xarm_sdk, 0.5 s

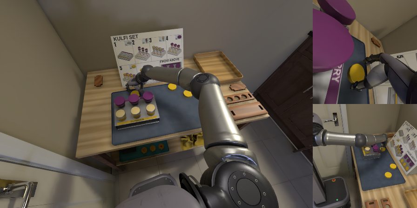R 633 -66 836, 0 0 -100, 68 73 0, 67, tips 13 0 105, 20 79 105, 5 79 105, -9 34 55. Base. Head -19 55. Camera 119 -25 1423, 54 -19 -82, -33 -94 0
arm.set_servo_cartesian([633.5, -66.0, 835.5, 179.8, -0.1, 137.3])
arm.set_gripper_position(704)
arm.move_thumb(12.7, -0.3, 104.7)
arm.move_index(19.9, 78.8, 105.5)
arm.move_middle(5.3, 79.3, 105.2)
arm.move_ring(-8.8, 34.1, 55.4)
base.move(0.0, 0.0, 0.0)
head.move(-19.5, 55.2)

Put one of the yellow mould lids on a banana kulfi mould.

arm.set_servo_cartesian([633.9, -65.5, 817.4, 179.7, 0.0, 137.3])
arm.set_gripper_position(547)
arm.move_thumb(12.7, 6.9, 104.7)
arm.move_index(19.9, 71.3, 105.5)
arm.move_middle(5.2, 69.8, 105.2)
arm.move_ring(-8.8, 33.9, 54.8)
base.move(0.1, 0.0, 0.0)
head.move(-19.4, 55.1)
